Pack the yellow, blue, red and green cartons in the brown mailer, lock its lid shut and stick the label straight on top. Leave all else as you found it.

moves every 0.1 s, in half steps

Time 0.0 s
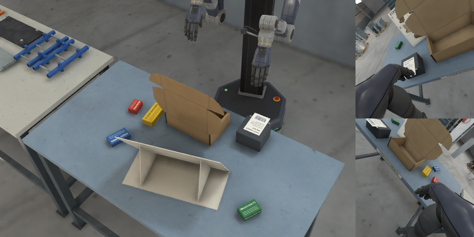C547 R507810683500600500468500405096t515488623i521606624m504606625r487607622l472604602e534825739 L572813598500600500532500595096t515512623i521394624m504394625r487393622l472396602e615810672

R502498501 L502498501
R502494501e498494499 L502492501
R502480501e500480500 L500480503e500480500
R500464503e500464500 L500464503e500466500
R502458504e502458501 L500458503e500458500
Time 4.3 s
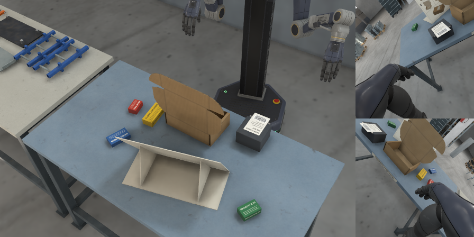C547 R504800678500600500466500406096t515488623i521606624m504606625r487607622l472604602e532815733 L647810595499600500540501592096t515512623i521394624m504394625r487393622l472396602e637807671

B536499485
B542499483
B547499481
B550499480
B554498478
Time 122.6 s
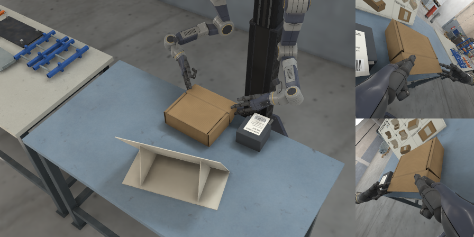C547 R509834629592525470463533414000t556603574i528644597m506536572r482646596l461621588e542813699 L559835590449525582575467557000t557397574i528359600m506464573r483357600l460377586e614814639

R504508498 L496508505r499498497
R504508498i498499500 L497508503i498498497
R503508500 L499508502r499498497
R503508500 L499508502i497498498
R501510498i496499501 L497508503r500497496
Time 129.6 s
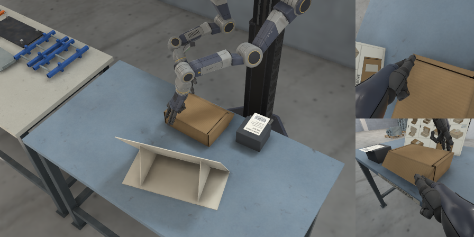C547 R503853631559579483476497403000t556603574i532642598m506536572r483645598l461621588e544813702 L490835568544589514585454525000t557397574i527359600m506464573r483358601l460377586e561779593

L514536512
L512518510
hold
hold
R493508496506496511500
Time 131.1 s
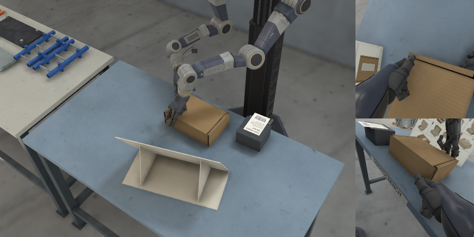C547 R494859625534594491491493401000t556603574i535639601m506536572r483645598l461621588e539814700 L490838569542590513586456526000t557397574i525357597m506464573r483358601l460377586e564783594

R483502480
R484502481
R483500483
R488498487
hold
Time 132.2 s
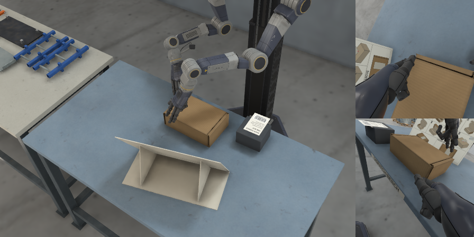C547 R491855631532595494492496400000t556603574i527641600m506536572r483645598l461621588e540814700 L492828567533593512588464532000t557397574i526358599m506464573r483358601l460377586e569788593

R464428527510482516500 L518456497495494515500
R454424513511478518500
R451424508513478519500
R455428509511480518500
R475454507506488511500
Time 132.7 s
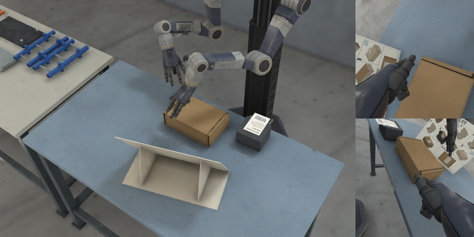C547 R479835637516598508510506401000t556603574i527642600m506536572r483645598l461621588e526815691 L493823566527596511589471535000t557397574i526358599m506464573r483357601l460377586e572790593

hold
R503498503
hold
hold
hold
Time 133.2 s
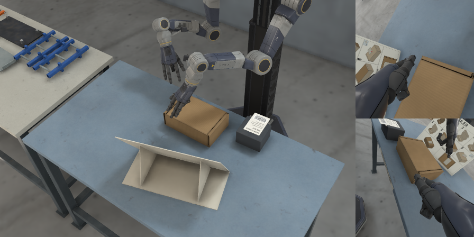C547 R478833637514599509512507401000t556603574i527642600m506536572r483645598l461621588e525815689 L493823566527596511589471535000t557397574i526358599m506464573r483357601l460377586e572790593

hold
R501500498 L503498500
hold
hold
hold
Lt503502501i500500499r500501500
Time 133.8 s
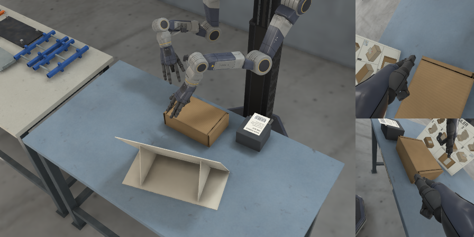C547 R477833637514599509512507401000t556603574i527642599m506536572r483645598l461621588e524815689 L493823566527596511589471535000t557397574i526358599m506464573r483357601l460377586e572790593

Lt518520513i499508508m500498512r500506505l500502502
Lt519550532i499516514m499483536r502547520l502517513
Lt496579546i498525518m500456550r505588498l510559516
Lt451593539i498524515m501437540r507590461l517579487
Lt445570521i499517509m501445518r506553444l515562462
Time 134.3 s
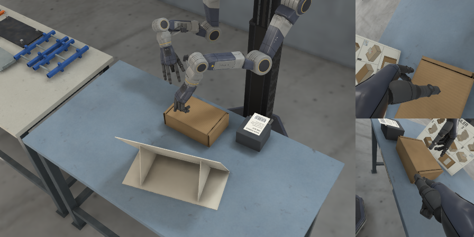C547 R477833637514599509512507401000t556603574i527642599m506536572r483645598l461621588e524815689 L493823566527596511589471535069t548485625i524389622m506414627r489455590l469451593e572790593

Ll512527461
Lt485517496m500488498r500501487l506503482
Lt490507498l502500494
Ll501499496 B499498503
Ll500499497 B497490510
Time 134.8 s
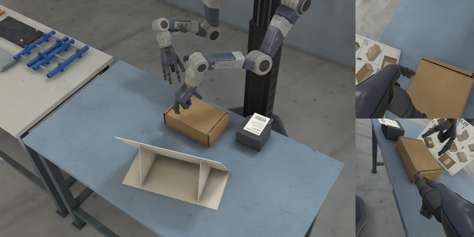C547 R477833637514599509512507401000t556603574i527642599m506536572r483645598l461621588e524815689 L494823566527596511589471535096t516512623i524396625m506394625r490460566l479461561e572790593

B494479521
Ll500500499 B492468533
B490458542
B488450550
R497500503i500501498 B486445556
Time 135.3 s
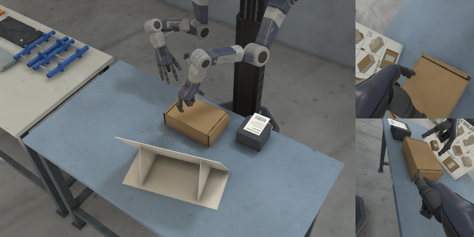C547 R470833638512599511527507404000t556603574i527642599m506536572r483645598l461621588e510815696 L497823571525596515582471548096t515512623i524396625m506394625r490460566l479461560e571790607

B486442560
L503500500 B486440561
B486441561
B487443558
B488448553
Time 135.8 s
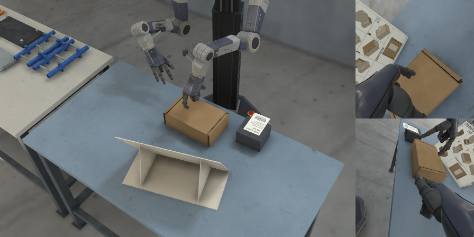C547 R459833637510599513548507413000t556603574i526641601m506536572r483645598l461621588e485815703 L500823578521596521569471566096t515512623i524396625m506394625r490460566l479461560e564790630

B489455546
B491464537
B493474527
B496484517
hold
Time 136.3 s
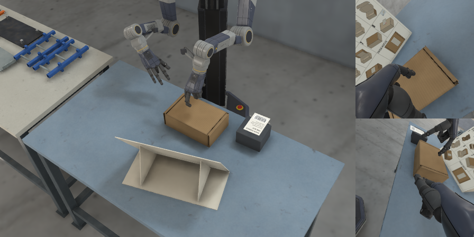C547 R454833636508599514557507418000t556603574i526641601m506536572r483645598l461621588e471815704 L502823581519596523562471573096t515512623i524396625m506394625r490460566l479461560e559790642

hold
hold
hold
hold
hold
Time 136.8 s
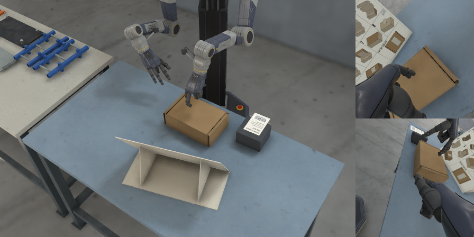C547 R454833636508599514557507418000t556603574i526641601m506536572r483645598l461621588e471815704 L502823581519596523562471573096t515512623i524396625m506394625r490460566l479461560e558790642

hold
hold
hold
hold
hold
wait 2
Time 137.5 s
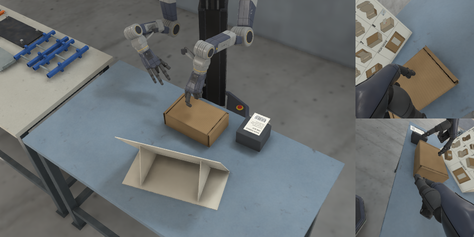C547 R454833636508599514557507418000t556603574i526641601m506536572r483645598l461621588e471815704 L502823581519596523562471573096t515512623i524396625m506394625r490460566l479461560e558790642

L509500502499500502500t500497501i500501500m500501500
L543500503489498509500t500486501i500509500m500509500
L580500503480496517500t500484501i500511500m500512500
L599504501475496520500t500487500i500509499m500512500
L602508495475496520500t500489500i500510500m500512500
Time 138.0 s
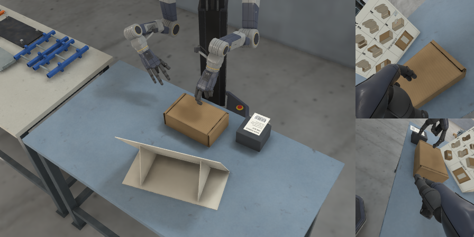C547 R454833636508599514557507418000t556603574i526641601m506536572r483645598l461621588e471815704 L515823580508599510562487577076t515497624i524407625m506405625r490460566l479461560e569801652

L597510492475496520500t500487500i500513500m500512500
L594512489476496519500t500486500i500513500m500512500
L593514490474496517500t500488500i500511500m500512500
L594516492473496519500t500490500i500512500m500512500
L596516493473496519500t500491500i500512500m500512500
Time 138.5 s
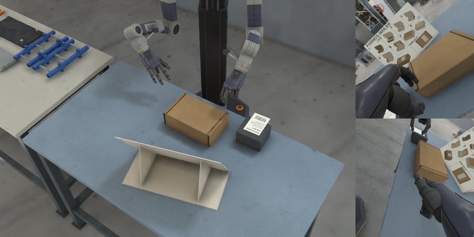C547 R454833636508599514557507418000t556603574i526641601m506536572r483645598l461621588e471815704 L541827576489598486559518579040t515480624i524425626m506424625r490460566l479461560e579811672

L597514494474496517500t500495500i500504500
L595516495474498517500t501494499i500504499m500504499r500500499l500500499
L593518496473498519500t500499500i500503500m500503500l501500500
L593522493473496519500t500495499i500504499m500503499
L590524488474496517500t501484495i499508498m500509497r500500498l500500498
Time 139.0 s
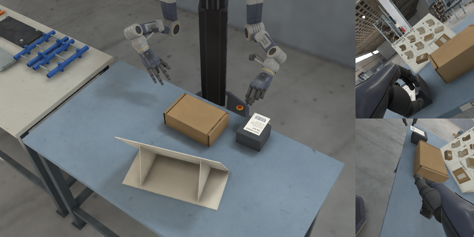C547 R454833636508599514557507418000t556603574i526641600m506536572r483645598l461621588e471815704 L566831573473588461550547572024t515473624i524434625m506433625r490460566l479461559e581814683

L587526482474496517500t500498500i500501500m500501500r500500501l500500501
L578526480474496517500t501490497i499505499m500504499r500500499l500500499
L547516485482498511500t499508503i501496502m500496502r500500501l500500501
L515504495i501498501m500498501
L499498502498500499500r500500501
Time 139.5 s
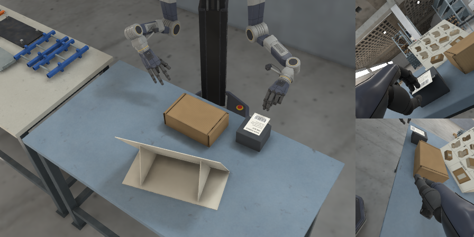C547 R455833636508599514557507418000t556603574i526641600m506536572r483645598l461621588e470815704 L582836568464576446542565564018t515468624i524436625m506435625r490460565l478461559e583813680

Li500499500
L496500502
L486512485
L474522469
L470518464
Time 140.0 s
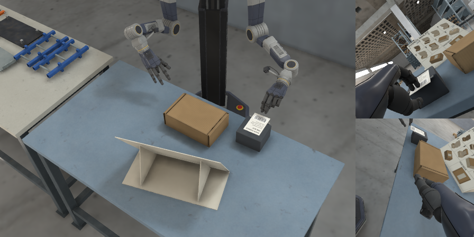C547 R454833636508599514557507418000t556603574i526641600m506536572r483645598l461621588e471815704 L579839565464576446542564564022t515471625i524435625m506434625r490460566l478461559e583813678

L473506466
L476498469
L480492472
L487486484
L494484495
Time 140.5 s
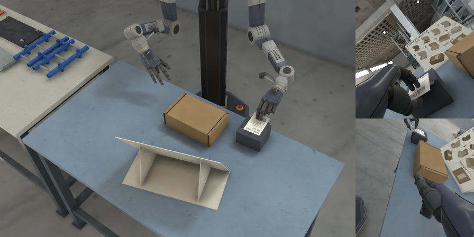C547 R454833636508599514557507418000t556603574i526641600m506536572r483645598l461621588e471815704 L573839556464577446542564564022t515471625i524435625m506434625r490460566l478461559e584811672

L500488500
hold
L500496503
hold
Lt500495500i500504500m500503500
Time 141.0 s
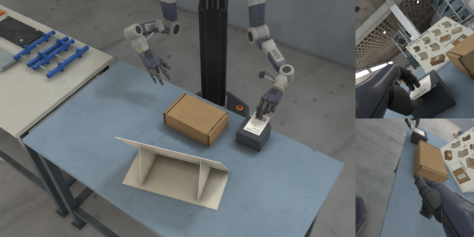C547 R454833636508599514557507418000t556603574i526641600m506536572r483645598l461621588e471815704 L573837556464576446542564564022t515471625i524435625m506434625r490460566l478461559e584811672

Lt500494500i500505500m500504500
Li500505500m500504500
Lt500495500i500505500m500504500
Lt500495500i500505500m500504500
Lt500495500i500505500m500504500
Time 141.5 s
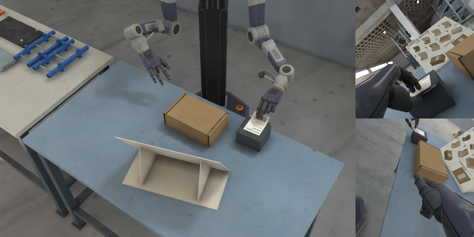C547 R454833636508599514557507418000t556603574i526641600m506536572r483645598l461621588e471815704 L573837556464576446542564564008t515464625i524442626m506440625r490460566l478461559e584811672

Lt500495500i500505500m500504500
Lt500495500i500505500m500504500
Li500505500m500504500
Lt500499499i500501499m500504500
Lt500499499m500505500
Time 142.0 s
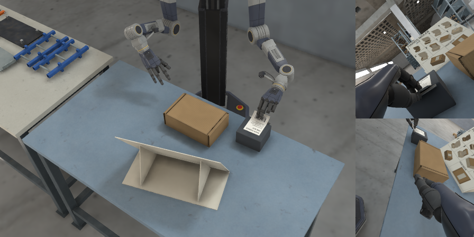C547 R454833636508599514557507418000t556603574i526641600m506536572r483645598l461621588e471815704 L573837556464576446542565564000t515460625i525446626m506445625r490460566l478461559e584811672

Lt500494498i499505498m500501499r500500499
Lt501492498r500500497l501500498
L500498503
L498490499t500494498m500501499r500500497l501500497
L497480497m500502499r500499498
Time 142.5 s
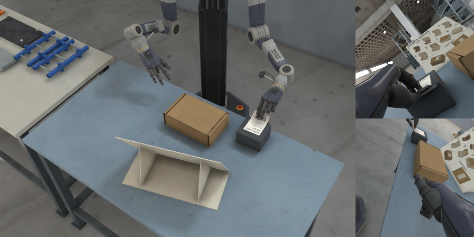C547 R454833636508599514557507418000t556603574i526641600m506536572r483645598l461621588e471815704 L573836556464576446542564564000t515459625i525447626m506445625r490460563l479461557e584811672

L497472497
L495468496t500496499r500499498l500499499
L494464492
L492462491
L491462489
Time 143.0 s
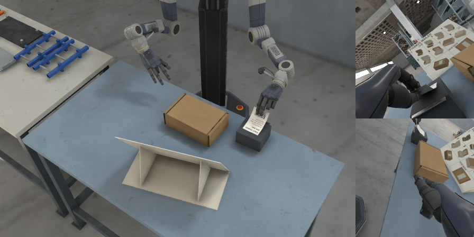C547 R454833636508599514557507418000t556603574i526641600m506536572r483645598l461621588e471815704 L571828554464576446542564564000t515459625i524448626m506445625r490459561l479460555e584810670

L491460487
L494452489
L495444496
L497438500
L499440502
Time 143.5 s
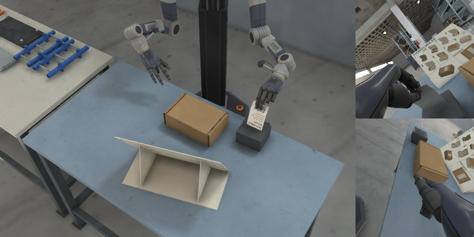C547 R454833636508599514557507418000t556603574i526641600m506536572r483645598l461621588e471815704 L570814551464576446542564564000t515459625i524448626m506445625r490459561l479460555e585809667

L500464503
L500488503
L499498502500500500500
hold
R501498496 L495498503
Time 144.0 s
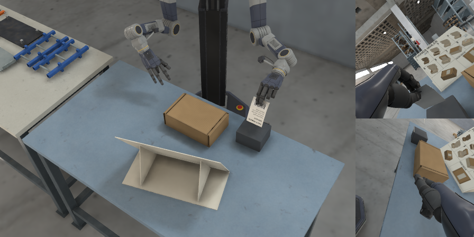C547 R454833636508599514557507418000t556603574i526641600m506536572r483645598l461621588e471815704 L570810551465577446542564564000t515459625i524448626m506445625r490459561l479460555e585808666

R509494463501496508500 L463498513
R517490428503490518500 L426500521
R519486411503488521500 L408500521
R518482409502488523500 L405496515500502500500
R516480411502488523500 L404494513
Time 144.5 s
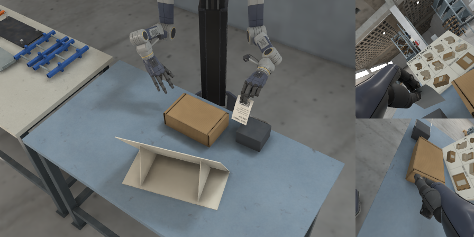C547 R458831617492598517562518424000t556603574i526642600m506536572r483645598l461621588e465812689 L551810555464577447543564564000t515459625i524448626m506445625r490459561l479460555e581811671

R513478411500488521500 L406494514
R511478411499486523500 L408492515500502500500
R509478413500484524500 L409494517
R511478411499484526500 L408496518497504500500
R508480417498486524500 L408500521t501495499m500503499
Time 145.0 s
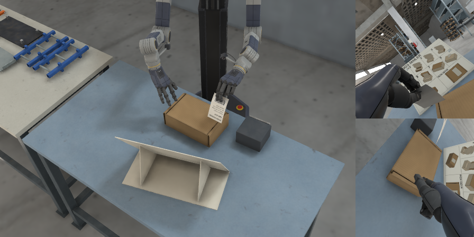C547 R459825592468593516566534433000t556603574i526642599m506536572r483645598l461621588e461801667 L525809559463577447544564563000t515459625i524448626m506445625r490459561l479460555e576811671

R505488451498492514500 L409504522500502500500
R503494487 L408506524500504500500
R500498503 L408506524
L415510519500502500500
L448506511
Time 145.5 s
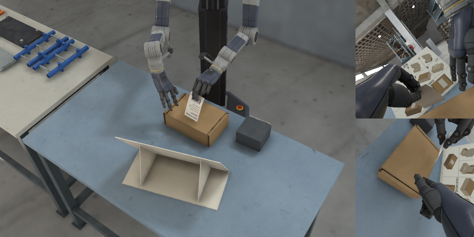C547 R460823585462591515566538435000t556603574i526642599m506536572r483645598l461621588e461797662 L500811564462577448546564562000t515459625i524448626m506445625r490459561l479460555e569810671

hold
L502500501
hold
hold
hold
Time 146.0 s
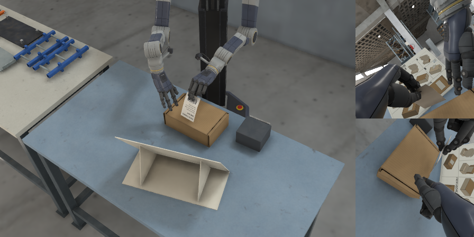C547 R460823585462591514566538435000t556603574i526642599m506536572r483645598l461621588e461797662 L498811564462577448546564562000t515459625i524448626m506445625r490459561l479460555e569810670

R499498504 L500498503
L502498504
hold
L500498503
hold
hold
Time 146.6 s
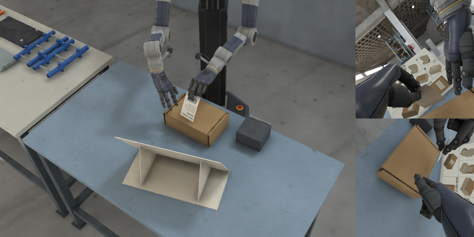C547 R460823585462591514566538435000t556603574i526642599m506536572r483645598l461621588e461797662 L498811565462577448546564562000t515459625i524448626m506445625r490459561l479460555e569810670

L503514508502490504500
L507532514505482507500
L511534520503486505500
L516530524
L517528526
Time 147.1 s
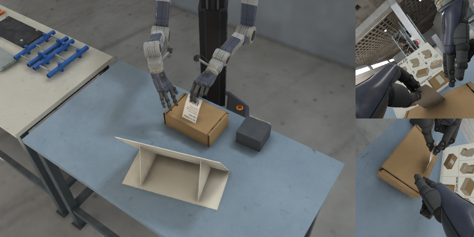C547 R459823585462591514566538435000t556603574i526642599m506536572r483645598l461621588e461797662 L500818568464577447538564567000t515459625i524448626m506445625r490459561l479460555e568812678

L519528524
L517532523
L514530520
R500498503 L508518512t502495498i499502499
L503506505
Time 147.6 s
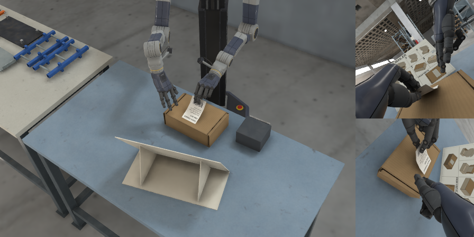C547 R460823585462591514566538435000t556603574i527642599m506536572r483645598l461621588e461797662 L504826573464576447537564567000t515459625i524447626m506445625r490459561l479460555e572814684

hold
hold
L503510505502506501500
L508524507503512503500
L510528506
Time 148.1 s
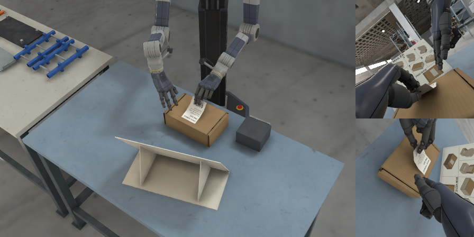C547 R459823585462591514566538435000t556603574i527642599m506536572r483645598l461621588e461797662 L505829574461577449540564566000t515459625i524447626m506446625r490459561l479460555e574814684

L508524507
L502524507
L502518504
L502510504
hold
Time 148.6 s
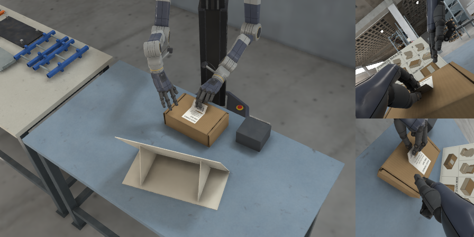C547 R460823585462591514566538435000t556603574i527642599m506536572r483645598l461621588e461797662 L506834575460577450540564566000t516459624i524447626m506446625r490459561l479460555e576814684

hold
hold
hold
R537514482 Lt500496499m500502499
R571530461 Lt500499500i500501500m500501500
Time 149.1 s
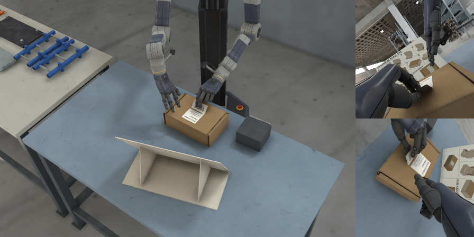C547 R465826582462591514566538435000t556603574i527642599m506536572r483645598l461621588e462797661 L506834575461577450540564566000t515459625i524447626m506446625r490459561l479460555e576814684

R574534461500498503500 Lt500501500i500499500m500499500
R555530471 Lt500502500i500497500m500498500
R533524483 Lt500504500i500496500m500496500
R514520493498500499500 Lt499505500i500495500m500495500
R500516500 Lt499512500i500491500m500492500r500500502l500500502
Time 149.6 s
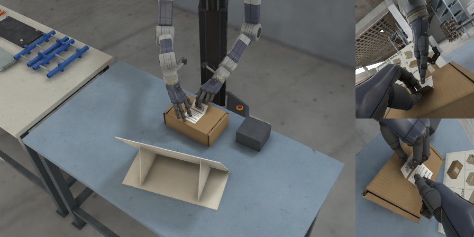C547 R475833576461591514566538435000t556603574i527643598m506536572r483645598l461621588e467794657 L506835575461577450540564566004t516461624i524442626m507441625r490459561l479460555e576814684

R496514505 Lt499513500m500494500l500501503
R492516506 Lt499514500i500495500
R492516506 Lt499513500r500500502l500501502
R495514506 Lt499513501r500500502
Lt499513502r500500502l501500501
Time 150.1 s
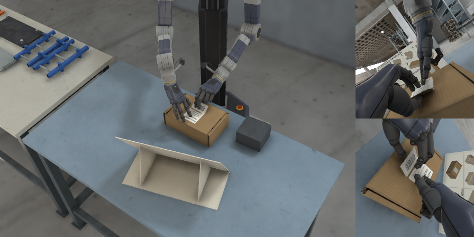C547 R473834576463592512567535435000t556603574i528645595m506536572r483645598l461621588e466795659 L505834574460576449540564565016t515468622i524436626m507436625r490459564l478461559e576814684

R498512506 Lr500500502
Lt499512502
Lt498512502r500501501
L505502507500502500500t498512503
L508498512
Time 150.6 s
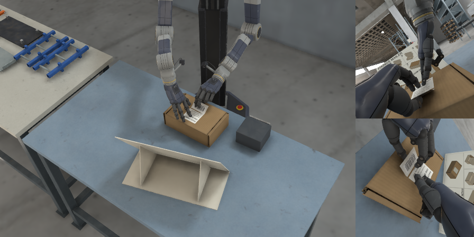C547 R473834576464592512568535435000t556603574i527645595m506536572r483645598l461621588e466795659 L506833575460576449540565565019t515470624i524436626m507436625r490460566l479461559e576814684

L511496518
L513498519
L513500519
Ri500498502 L513500519t499506501
L513500522t499504501
